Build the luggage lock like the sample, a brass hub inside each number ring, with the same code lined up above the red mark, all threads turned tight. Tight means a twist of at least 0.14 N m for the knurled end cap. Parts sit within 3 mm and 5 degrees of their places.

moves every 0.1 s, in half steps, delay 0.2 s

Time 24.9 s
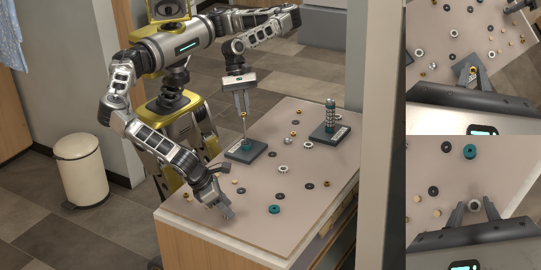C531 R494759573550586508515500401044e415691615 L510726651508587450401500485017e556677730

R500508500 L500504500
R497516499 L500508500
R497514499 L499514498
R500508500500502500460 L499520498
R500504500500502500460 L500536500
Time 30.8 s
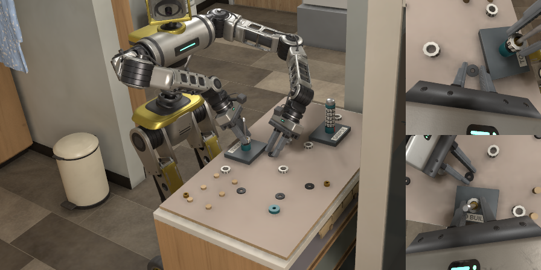C531 R511750652548586485470500405031e436666621 L530762646447579468448500585028e558707735

hold
R498498501 L500500500
R486488504 L500490500
R472476505499502498500 L500476500
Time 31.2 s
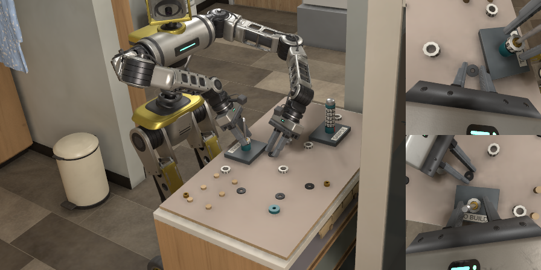C531 R511751652547587485470500405043e437666622 L530762646447579468448500585028e558707735

R454466492499506498500 L497458499500498500500
R440462475500510500500e418500485 L494448502500494500500
R426468458501520502500 L489442502500490500500
R421476447500530500488 L487440502500486500500
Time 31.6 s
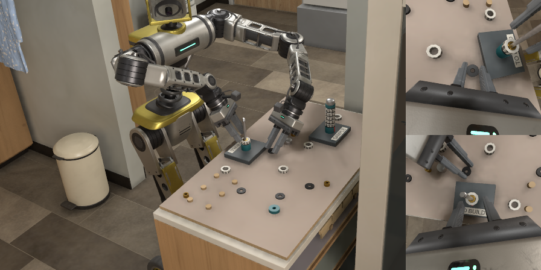C531 R505746652548586484468500405043e430663621 L530757646448579468447500585028e559705735

R425484442500534500500e403534495 L482440505500484500500e517458518
R428492440498536501500e406550496 L478440507500484500500
R430504436499536503500 L473442506500484500500
R435508435500536500500e420546510 L470446508500484500500
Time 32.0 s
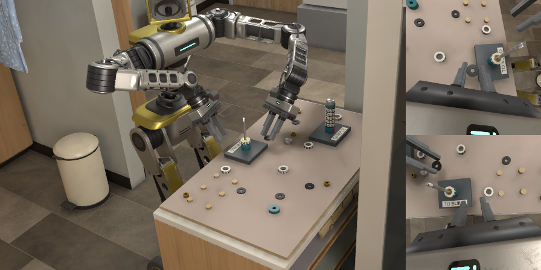C531 R489740641544586475450501414031e408668618 L527744647451579462439500579028e561697739

R438514433500536500500 L465448509500484500500
R440518429500536500500 L463450510500484500500
R447524427500536500500e452540518 L459456511501486502500
R451530427498536501500 L455464511501488502500
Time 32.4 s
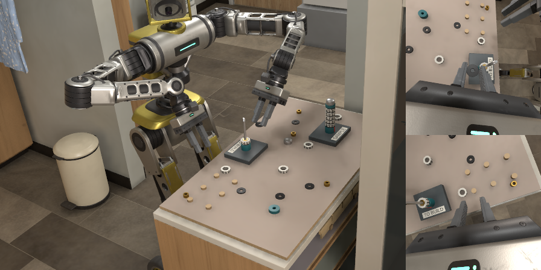C531 R476741629536587466431501428031e390678620 L521733648456579457431500572028e563688742

R455536422498534501500 L459480511500492500500
R463540419500532500500 L470498508500496500500
R477542426500524500500 L483508504
R493538440500514500500 L496510501
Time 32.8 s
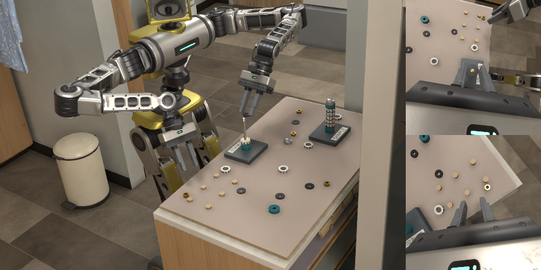C531 R465747613525587457414500449031e381685624 L512724650460579453424500565028e563681742

R499534467 L500506500
R501528487 L500502500
R501518497
R501508502
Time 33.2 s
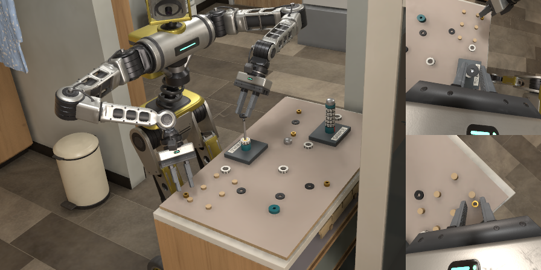C531 R461757598519587454407500463031e382687623 L509726651461579453423500564028e563681742

R501502502
hold
hold
R500508500 L500504500500498500500
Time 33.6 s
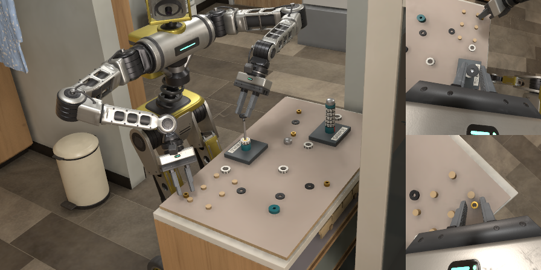C531 R461759597519587454407500463031e382687623 L509726651461579453423500564028e562681742

R500516500 L501508502
R499516498 L501512502
R501508497500500500469 L500518500
R500502500 L500532500
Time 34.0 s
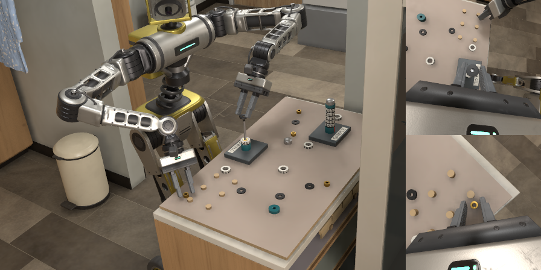C531 R461761597519587454407500463031e383688622 L509727651461579452422500563028e563681742

L500546500
L500564500
L500574500
L500564500
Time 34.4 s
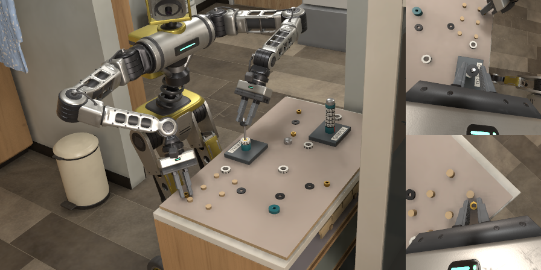C531 R461762597519587454407500463016e383688622 L509733651461579453422500563028e563685742

L500544500
L500524500
L500512500500500500512
hold
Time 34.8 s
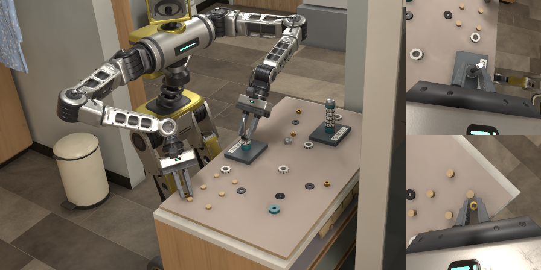C531 R461762597519587454407500463016e383688622 L509747651461579452423500563028e563692741

hold
hold
R500498500 L501498502
R501484504 L509488511e506486513
R501468512500498500500 L521478520
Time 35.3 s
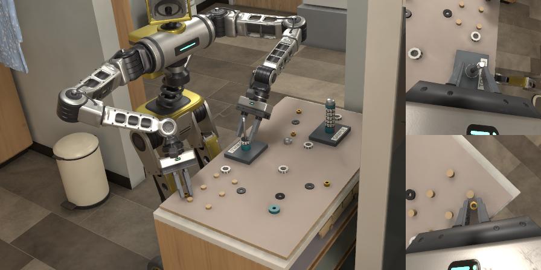C531 R461762597519587454407500463016e383688622 L509748651461579453423500563040e563693741

R507456532498494501500 L538476528502492496500
R516452552500486500500 L554480526504482495500
R531448561500478500500 L558488521507474496500
R541450561500470500500 L553498515509468496500
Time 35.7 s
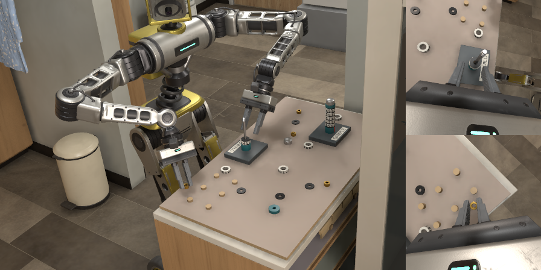C531 R462754602520586454409500459016e381687623 L515744656464580452420500560040e564689746

R549452559500466500500 L549504508511466495500
R550456556500466500500 L547506505511466495500
R553458554500466500500 L547506505511468495500
R554460553500466500500 L547508505511468495500
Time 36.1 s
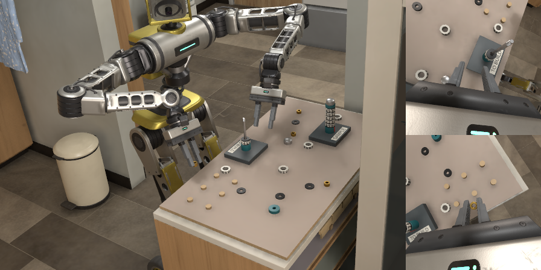C531 R471743615530586460420500440016e384685622 L526743659479584451408500539040e566685751

R556462551500466500500e544468487 L545508503512466497500
R556464551500466500500e548466489 L544510502511466498500
R558466550502466499500e550468493 L544510502511468498500
R561466551502466499500 L546510500512468499500
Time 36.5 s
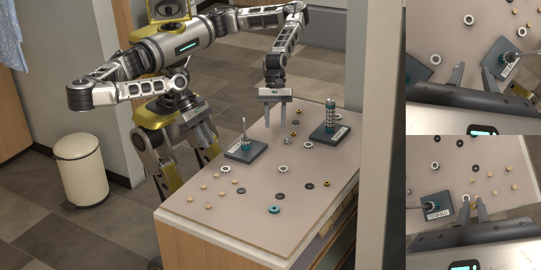C531 R483735627539586468438499421016e393679619 L536745660493589454401500515040e566682751

R562468553500466500500 L544512497512466499500
R562470553500466500500 L544514497512466499500e493494478
R567474556500468500500 L543514495511468502500e492492477
R569478557500472500500 L543514493511468502500e492496477
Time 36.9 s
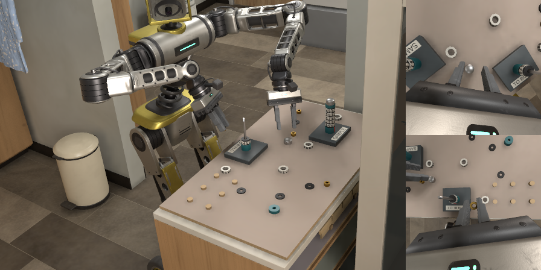C531 R496728639546587480460499408016e405672617 L546748660504592462401500490040e565681749

R559490549502480499500 L544518490511468502500e491506472
R541500535502490499500 L544522487511468502500
R522506522 L543526478509472503500
R509508511500498500500 L539530472507478503500
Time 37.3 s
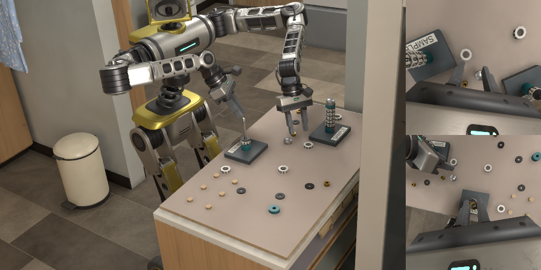C531 R508724649548587488477500403016e421668618 L555751659510595470405500469040e563681743

R504506502 L523530480
R502504499 L507526493500496500500
L502518499
L500510500
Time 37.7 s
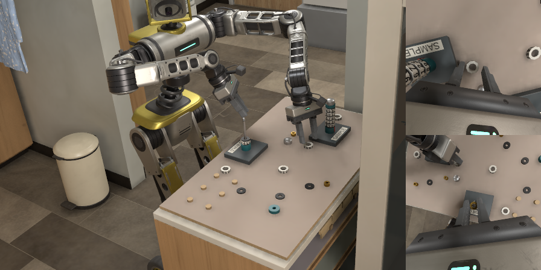C531 R511726652548587490479500402016e425668619 L563758654512597477411500454040e560685736

L499504498
hold
hold
hold
R499502498 L500508500
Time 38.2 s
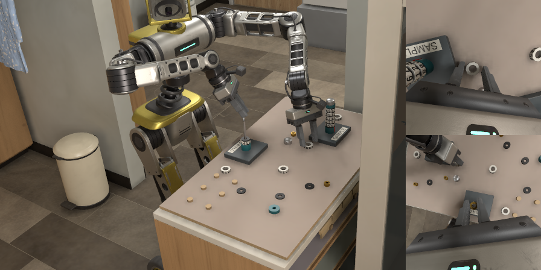C531 R511726652548587490479500402016e425668618 L563760654512597477412500453040e560687735

R499506498 L500516500
R500512500 L500514500
R500518500 L500508500500500500460
R498530501
R498544501
